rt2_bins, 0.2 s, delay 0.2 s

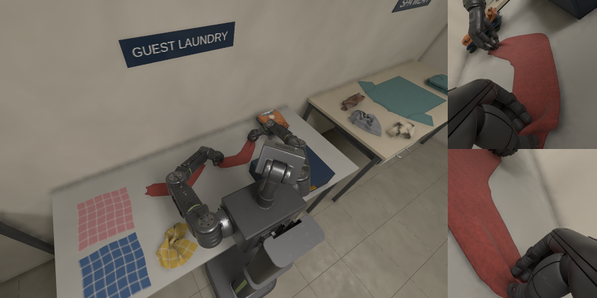R 606 -399 14, 12 0 -99, 50 86 6, 10, tips 12 27 105, 18 47 107, 4 51 105, -11 51 102, -23 54 92. L 541 -89 14, 0 0 -100, -24 97 0, 14, tips 13 -26 105, 18 -53 105, 3 -51 105, -10 -51 102, -23 -52 92. Base. Camera -147 306 1116, 54 -34 -77, -48 -88 5

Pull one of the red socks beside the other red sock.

0 128 128 128 128 128 128 255 128 131 128 128 127 128 128 126 128 128 125 128 128 125 128 128 127 128 128 128 128 254 128 126 128 128 130 129 128 130 128 128 130 128 128 130 128 128 128 128
